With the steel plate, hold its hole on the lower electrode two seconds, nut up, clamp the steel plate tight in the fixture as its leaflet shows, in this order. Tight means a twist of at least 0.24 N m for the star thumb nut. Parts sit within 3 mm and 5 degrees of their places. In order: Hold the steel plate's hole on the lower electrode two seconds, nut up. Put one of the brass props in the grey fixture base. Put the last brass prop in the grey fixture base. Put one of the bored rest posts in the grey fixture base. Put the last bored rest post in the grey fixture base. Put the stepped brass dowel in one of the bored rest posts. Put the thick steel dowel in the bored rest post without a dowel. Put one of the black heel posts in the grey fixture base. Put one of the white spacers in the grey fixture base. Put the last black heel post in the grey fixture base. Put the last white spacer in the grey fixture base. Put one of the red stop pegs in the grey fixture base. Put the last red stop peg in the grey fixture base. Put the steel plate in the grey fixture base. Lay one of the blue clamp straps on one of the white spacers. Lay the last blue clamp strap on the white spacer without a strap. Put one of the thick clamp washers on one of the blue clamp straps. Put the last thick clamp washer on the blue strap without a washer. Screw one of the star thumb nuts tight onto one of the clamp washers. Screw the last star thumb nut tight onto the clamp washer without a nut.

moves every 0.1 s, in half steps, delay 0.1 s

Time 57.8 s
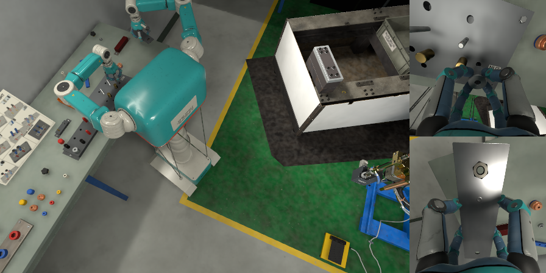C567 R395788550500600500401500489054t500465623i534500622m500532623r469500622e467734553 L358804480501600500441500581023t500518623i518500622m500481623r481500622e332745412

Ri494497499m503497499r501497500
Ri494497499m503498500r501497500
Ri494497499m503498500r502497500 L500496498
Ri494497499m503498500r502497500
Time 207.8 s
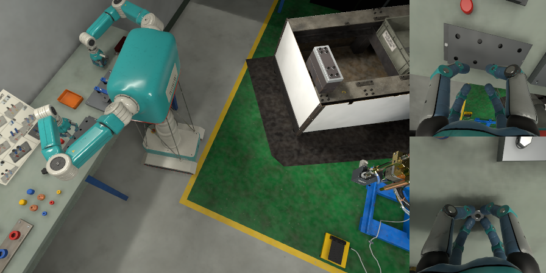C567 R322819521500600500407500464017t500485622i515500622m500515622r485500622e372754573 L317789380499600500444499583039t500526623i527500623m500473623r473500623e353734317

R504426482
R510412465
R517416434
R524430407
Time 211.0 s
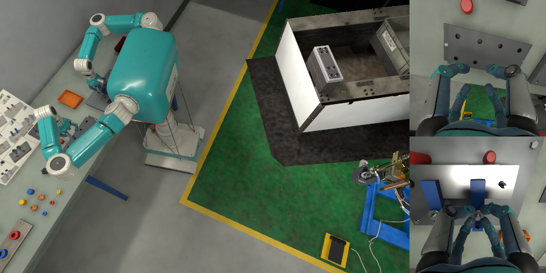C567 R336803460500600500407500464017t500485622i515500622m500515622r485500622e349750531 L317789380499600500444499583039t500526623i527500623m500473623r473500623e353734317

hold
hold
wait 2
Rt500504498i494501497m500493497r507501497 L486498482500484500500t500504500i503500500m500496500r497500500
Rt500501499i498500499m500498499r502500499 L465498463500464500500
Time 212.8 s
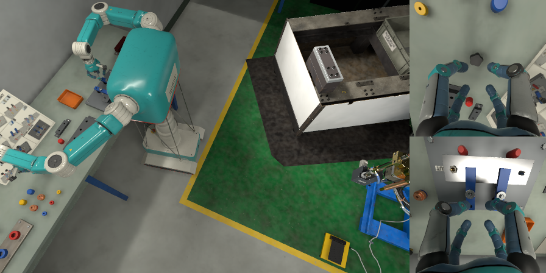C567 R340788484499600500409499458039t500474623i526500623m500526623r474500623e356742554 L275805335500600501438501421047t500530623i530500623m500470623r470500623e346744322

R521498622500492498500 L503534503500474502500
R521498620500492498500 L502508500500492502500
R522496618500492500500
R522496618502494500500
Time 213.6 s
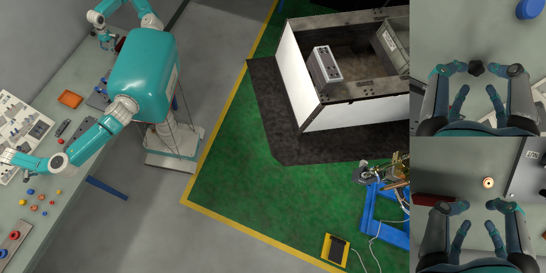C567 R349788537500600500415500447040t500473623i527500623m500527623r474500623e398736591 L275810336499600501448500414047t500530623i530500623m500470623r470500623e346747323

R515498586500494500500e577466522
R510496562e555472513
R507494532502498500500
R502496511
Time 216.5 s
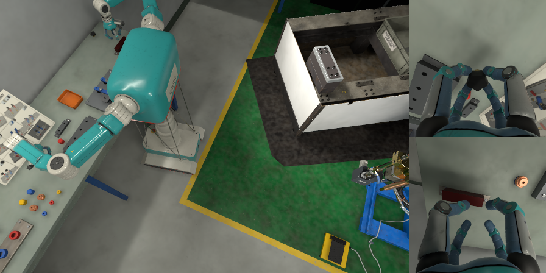C567 R352788551500600500417500445040t500473623i527500623m500527623r474500623e410731594 L287799358500600499441499419030t500522622i522500622m500478623r479500622e348741320

L556478612502508500500t500486493i480500490m500521489r520500490
L556482612502508499500t500487494i482500491m500519491r518500491
L556488612500508498500t500489495i484500493m500517492r515500493
L556490614500508500500t500490496i485500494m500516494r514500494
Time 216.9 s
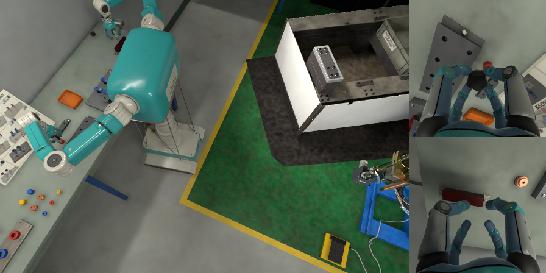C567 R352788551500600500417500445040t500473623i527500623m500527623r474500623e410731594 L299796383500600500437500423029t500521622i522500622m500478622r479500622e343741326

L556494612500508500500
L556496612500508498500m500516493
L556496614500508498500
L556496612500510500500
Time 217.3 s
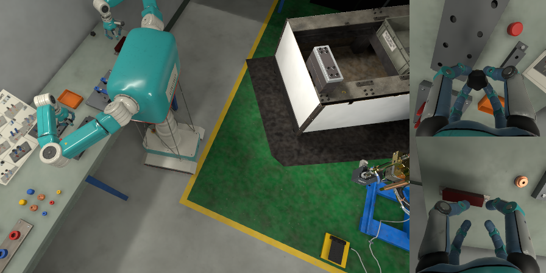C567 R352788551500600500417500445040t500473623i527500623m500527623r474500623e410731594 L311795409500600500432500427030t500522622i522500622m500478623r479500622e332746340

L556496612502510500500
L556496612502508499500
L556496612500508498500
L556496612500508500500
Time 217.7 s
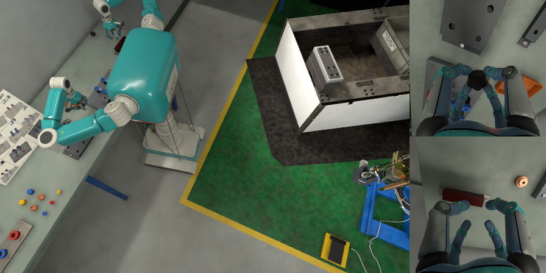C567 R352788551500600500417500445040t500473623i527500623m500527623r474500623e410731594 L322795430500600500428500431030t500522623i522500622m500478623r479500622e323750362

R502496500 L555494607500508500500
L551496598500508500500
L541496581502506500500
L529496558502504500500
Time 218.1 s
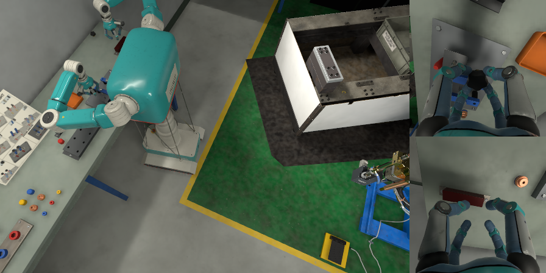C567 R352788551500600500417500445040t500473623i527500623m500527623r474500623e410731594 L334795455500600500424500436030t500522622i522500622m500478623r479500622e320751385

L515496530
hold
hold
hold
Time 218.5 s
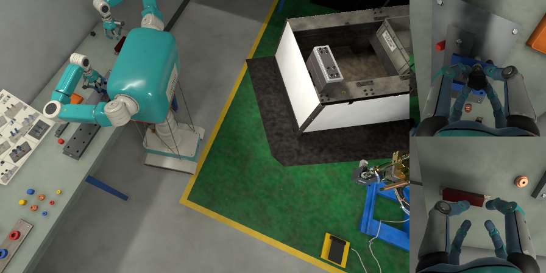C567 R352788551500600500417500445040t500473623i527500623m500527623r474500623e410731594 L336795459500600500423500436030t500522622i522500622m500478623r479500622e321751390

hold
hold
L502498499
L503502497
L503506497
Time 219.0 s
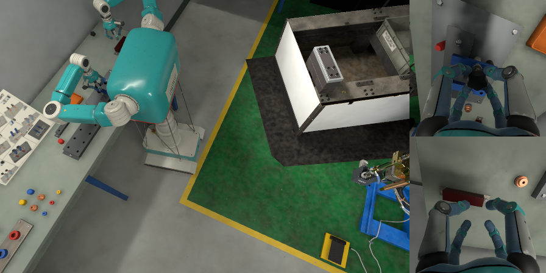C567 R352788551500600500417500445040t500473623i527500623m500527623r474500623e410731594 L336796459500600500423500436030t500522622i522500622m500478623r479500622e321751389

L502508499
L502508500
L502506500
L500506498
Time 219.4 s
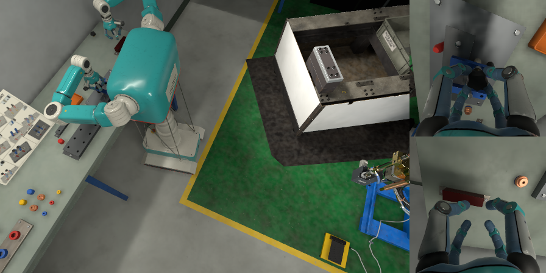C567 R352788551500600500417500445040t500473623i527500623m500527623r474500623e410731594 L336799459500600500423500436030t500521622i522500622m500478623r479500623e321752389

L500502498t500489495i484500493m501517492r516500493
L502496499t500488495i483500493m500518491r517500492
Lt500487494i482500492m500520490r518500491
hold
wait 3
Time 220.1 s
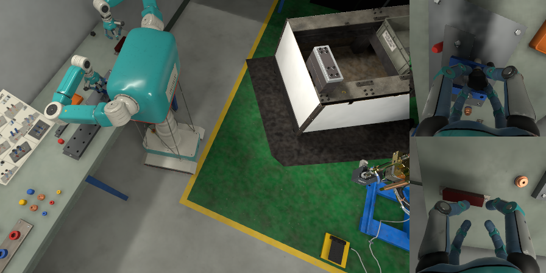C567 R352788551500600500417500445040t500473623i527500623m500527623r474500623e410731594 L336799459500600500423500436029t500521622i522500622m500478623r479500623e321753389

L501496496500522500500t500484492i478500489m500523487r522500488
L501496496500548500500t500480489i472500484m500530482r528500483
L501496496500576502500t500479488i471500483m500530481r529500482
L501496496500602502500
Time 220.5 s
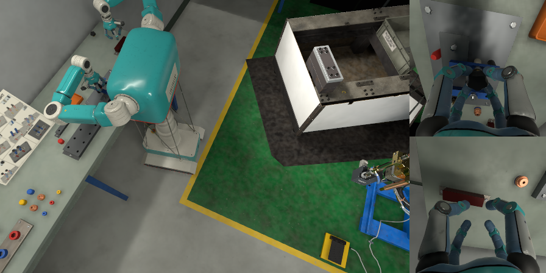C567 R352788551500600500417500445040t500473623i527500623m500527623r474500623e410731594 L336799459500600500403500475029t500521622i521500622m500479623r479500622e321751389

L501496496500612502500m500531481
L501496496502612500500i471499482m500531480r530499481
L501496496502612500500t500479488
L501496496500614502500
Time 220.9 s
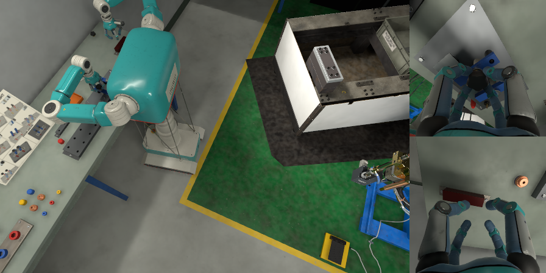C567 R352788551500600500417500445040t500473623i527500623m500527623r474500623e410731594 L336799459500600500412500547029t500521622i521500622m500479622r479500622e320749389

L501496496500614502500i471499482
L499496496501614502500
L499496494502614500500
L499496496500614502500
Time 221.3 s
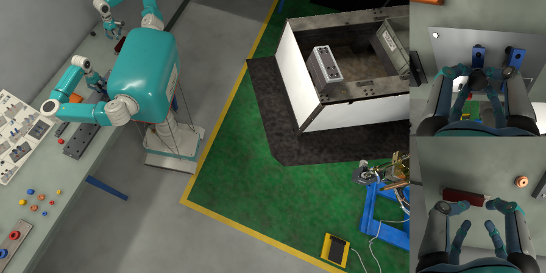C567 R352788551500600500417500445040t500473623i527500623m500527623r474500623e410731594 L336799459500600500478500598028t500521622i521500622m500479622r479500622e320746389

L499496496500612502500t500478487m500531480r531499480
L499496496502614500500
L499496496502614500500i470499481r531499480
L499496496500612502500
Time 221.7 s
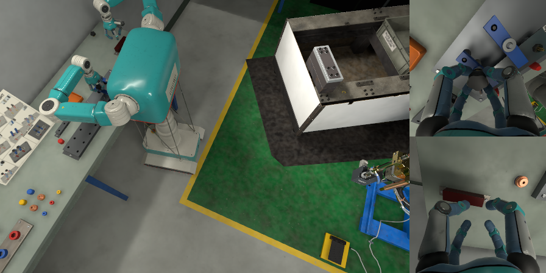C567 R352788551500600500417500445040t500473623i527500623m500527623r474500623e410731594 L336799459500600500567500574028t500521622i521500622m500479622r480500622e320744389

L499496496500614502500
L499498496502614500500
L499498496502614500500
L499496496500614502500
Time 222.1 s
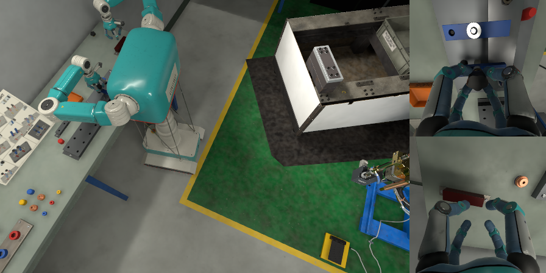C567 R352788551500600500417500445040t500473623i527500623m500527623r474500623e410731594 L336799459500600500600500497028t500521622i521500622m500479622r480500622e320743389

L499496496500614502500
L499498496500614500500
L501498496500612500500t500477487i469499480m500532479r531499480
L501496496500612502500
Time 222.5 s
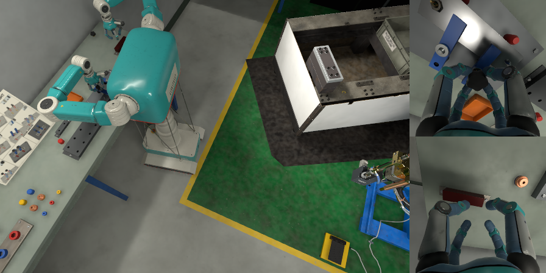C567 R352788551500600500417500445040t500473623i527500623m500527623r474500623e410731594 L336799459500600500572500430028t500521622i521500622m500479622r480500622e320742389

L501496496502614500500
L501498496500610500500t500483491i475499486m500526486r525499486
L501498496500582502500t500494498i491500497m500510497r509500497
L501498496500548502500t500501500i501500500m500499500r499500500
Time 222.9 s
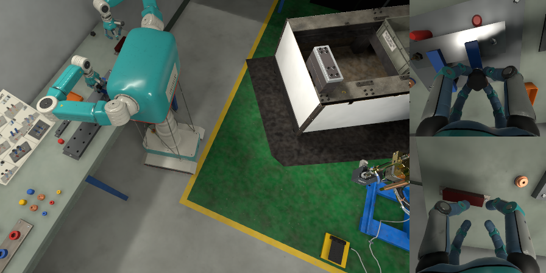C567 R352788551500600500417500445040t500473623i527500623m500527623r474500623e410731594 L336799459499600500501500400030t500521622i522500622m500478623r479500623e320740389

L501498496500504500500t500502500i502500500m500498500r498500500
L501498496498464500500t500503500i503500500m500498500r497500500
L500498498498424500500t500504500i503500500m500497500r497500500
L500496500500396500500t500505500i505500500m500496499r494500500
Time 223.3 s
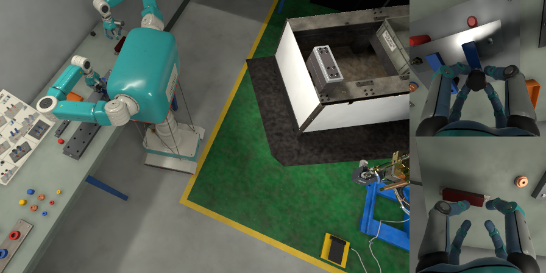C567 R352788551500600500417500445040t500473623i527500623m500527623r474500623e410731594 L336799459500600500528500404037t500524622i525500623m500474623r476500623e320741389

L500496500500384500500t500505500i506500500m500495499
L502496500500382500500t500503501i504500500m500497500
L502496500500382500500t500502501
L502496499500382498500
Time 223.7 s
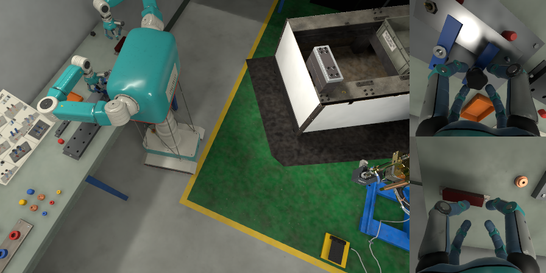C567 R352788551500600500417500445040t500473623i527500623m500527623r474500623e410731594 L336799459499600500592500461045t500529623i530500623m500470623r471500623e320742389

L502498499500382498500
L502498500500382500500
L502496500500382500500
L502494500500382500500
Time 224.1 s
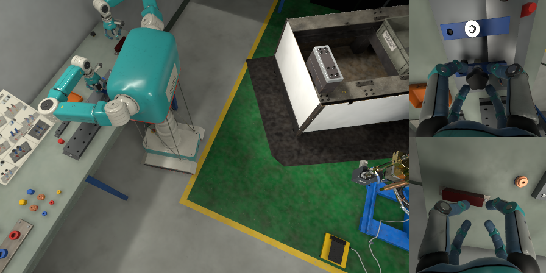C567 R352788551500600500417500445040t500473623i527500623m500527623r474500623e410731594 L336799459500600500588500547046t500529623i530500623m500470623r471500623e320743389

L500496500498382500500
L502498500499382498500
L502498500500384498500
L502496499500382500500
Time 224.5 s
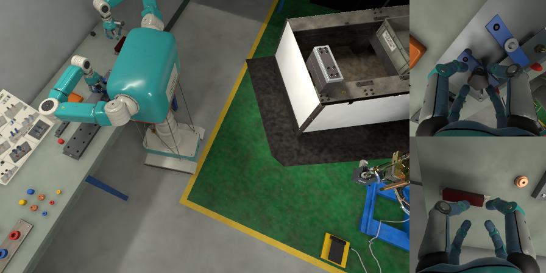C567 R352788551500600500417500445040t500473623i527500623m500527623r474500623e410731594 L336799459500600500518500598046t500529623i530500623m500470623r471500623e320745389

L502496499498382500500
L502496500498382500500e502518500
L500496500500382500500
L500496500500382500500
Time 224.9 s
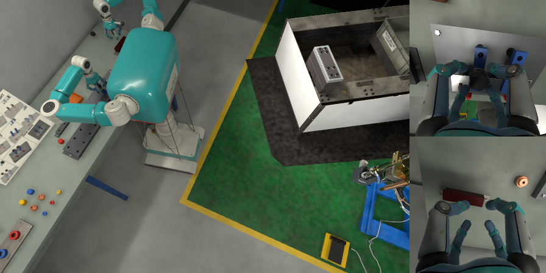C567 R352788551500600500417500445040t500473623i527500623m500527623r474500623e410731594 L336799459500600500435500576046t500529623i530500623m500470623r471500623e320748388

L502496499498382500500
L502498500498382500500
L502496500500382500500
L502496500500382500500
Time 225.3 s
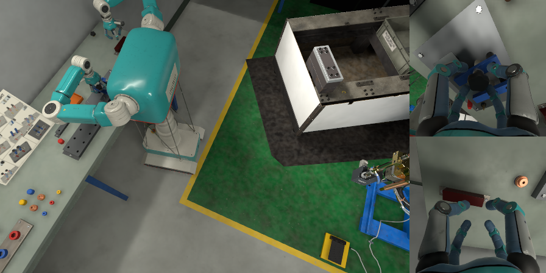C567 R352788551500600500417500445040t500473623i527500623m500527623r474500623e410731594 L336799459499600500401499485046t500529623i530500623m500470623r471500623e321751389

L502496500500382498500
L500496500500388498500t500495500i497500500m500504500r503500500
L500496498498416500500i490500500m500510500r510500500
L502498499498446500500t500495500m500507500r507500500
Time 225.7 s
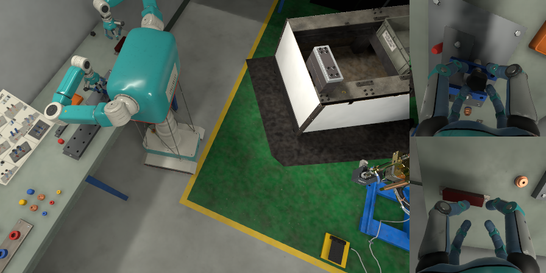C567 R352788551500600500417500445040t500473623i527500623m500527623r474500623e410731594 L336799459500600500433500426039t500526623i527500623m500473623r473500623e321753389

L502498500500474500500t500495500i496500500m500505500
Lt500497500i498500500m500502499r501500500
Lt500493497i491500496m500512495r511500496
Lt500487493i479500490m500523489r522500489
L500496498500504500500t500484491i476500487m500527486r526500486
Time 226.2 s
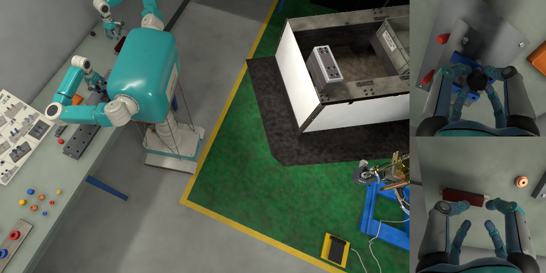C567 R352788551500600500417500445040t500473623i527500623m500527623r474500623e410731594 L336799459500600500442500419031t500521623i522500622m500477623r478500623e321754389

L500496498500522500500t500488494i480500490m500523489r522500489
L500496498500546500500t500486493i478500488m500525487r524500487
L500494498500580502500t500484491i474500485m500528484r527500484
L500494498501606502500t500481489i471500482m500531481r530500481
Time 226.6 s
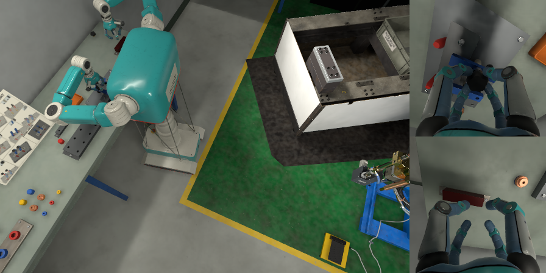C567 R352788551500600500417500445040t500473623i527500623m500527623r474500623e410731594 L336799459500600500417500444029t500520622i521500622m500478623r478500622e321752389

L502496499502618500500t500480489i470500481m500532480r531500480
L502496499500620502500m500533479r532500480
L503494497500620502500r532500479
L503494497500620502500
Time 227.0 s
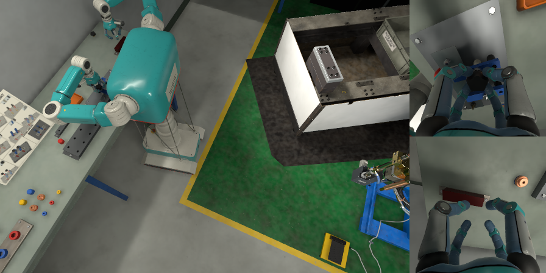C567 R352788551500600500417500445040t500473623i527500623m500527623r474500623e410731594 L336799459500600500401500517028t500520622i520500622m500478622r478500622e320749389

L503496497500620500500
L501496496500620500500
L501494496502620500500
L501496494501620502500
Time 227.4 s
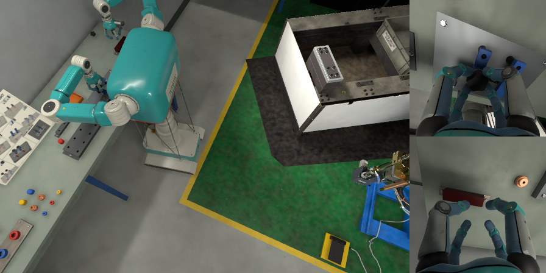C567 R352788551500600500417500445040t500473623i527500623m500527623r474500623e410731594 L336799459500600500462500593028t500520622i520500622m500478622r479500622e320747389

L501496494501620502500m500531480r532500480
L501496494500620502500
L501496494500618500500
L501496494500620500500
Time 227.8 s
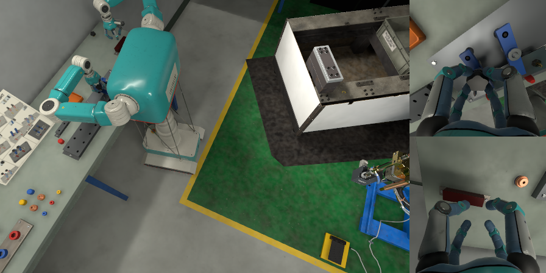C567 R352788551500600500417500445040t500473623i527500623m500527623r474500623e410731594 L336799459500600500539500592028t500520622i520500622m500478622r479500622e320745389

L499496494500620500500
L499496494500620502500
L499496494501620502500t500480489i471500482m500531481r530500481
L499496496502620500500
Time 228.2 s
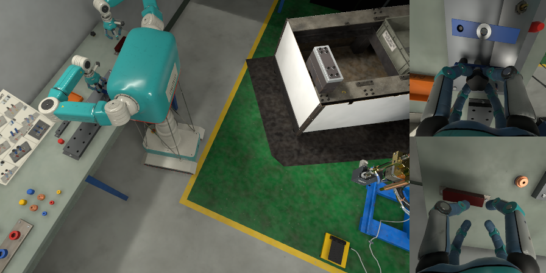C567 R352788551500600500417500445040t500473623i527500623m500527623r474500623e410731594 L336799459500600500596500527028t500520622i521500622m500478622r479500622e320743389

L499496496500618500500
L499496496500618502500
L499496496500620502500
L499496496500620500500
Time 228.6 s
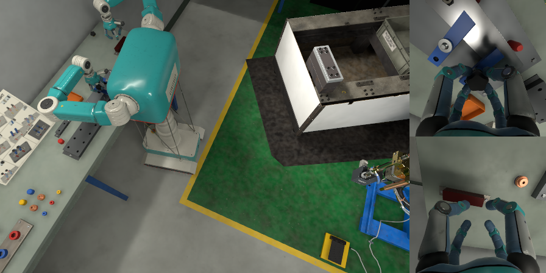C567 R352788551500600500417500445040t500473623i527500623m500527623r474500623e410731594 L336799459499600500574500433028t500520622i521500622m500478622r479500622e320741389

L499496498500620500500
L499496498500614500500t500485492i477500487m500524487r524500487
L499496498502586500500t500495498i492500497m500509497r509500497
L500496498502550500500t500501500i501500500m500499500r499500500
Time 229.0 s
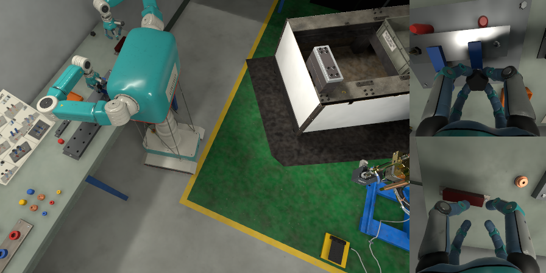C567 R352788551500600500417500445040t500473623i527500623m500527623r474500623e410731594 L336799459500600500504500400029t500520622i521500622m500477623r479500622e320740389

L500496498500504502500t500502500i502500500m500498500r498500500
L500496498498464500500t500503500i503500500m500498500r497500500
L500496498500424500500t500504500i503500500m500497500r496500500
L500496500500396500500t500506501i505500500m500496500r495500500
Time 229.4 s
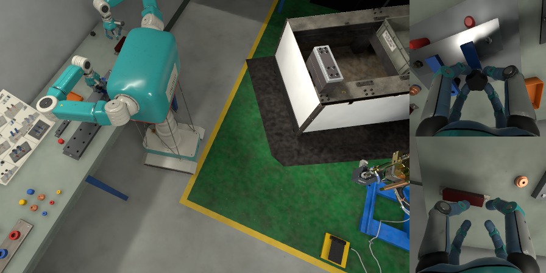C567 R352788551500600500417500445040t500473623i527500623m500527623r474500623e410731594 L336799459500600500518500402035t500523622i524500623m500474623r476500623e320741389

L502496500500384500500i506500500m500496500
L502496500500382498500t500504500i504500500r497500500
L502496500500382498500t500502500
L502498499498382500500
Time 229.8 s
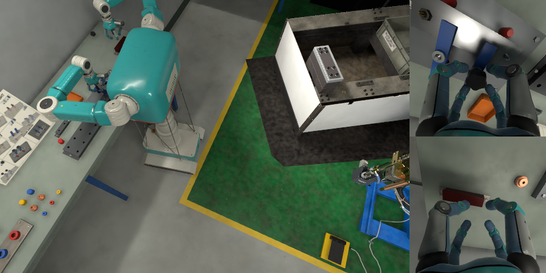C567 R352788551500600500417500445040t500473623i527500623m500527623r474500623e410731594 L336799459500600500592500460045t500529623i530500623m500470623r471500623e320742389

L502498499498382500500
L502496500500382500500
L502496500500382500500
L502496500500382498500
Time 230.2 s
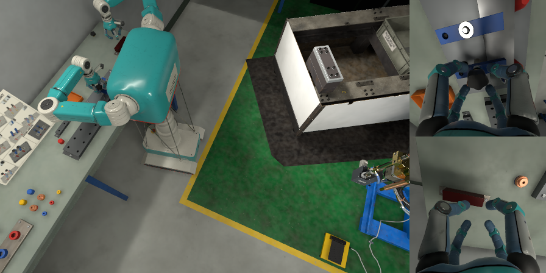C567 R352788551500600500417500445040t500473623i527500623m500527623r474500623e410731594 L336799459500600500588500547045t500529623i530500623m500470623r471500623e320743389

L500496500500382498500
L500496498500382500500
L502498499498382500500
L502498500498382500500e501516502
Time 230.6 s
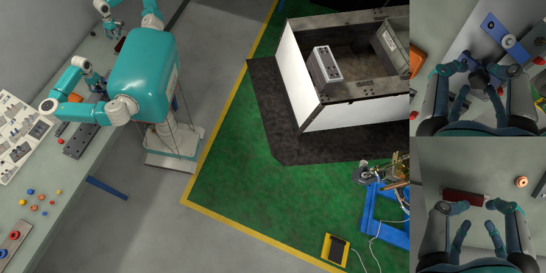C567 R352788551500600500417500445040t500473623i527500623m500527623r474500623e410731594 L336799459500600500529500596045t500529623i530500623m500470623r471500623e320745388

L502496500500382500500
L502496500500384500500
L502496500498382500500
L502496500499380498500
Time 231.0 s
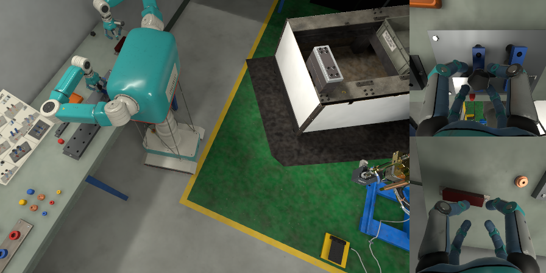C567 R352788551500600500417500445040t500473623i527500623m500527623r474500623e410731594 L336799459500600500444500583045t500529623i530500623m500470623r471500623e320748389

L500496500500382500500
L500496498500384500500
L502496499500382500500
L502498500498382500500
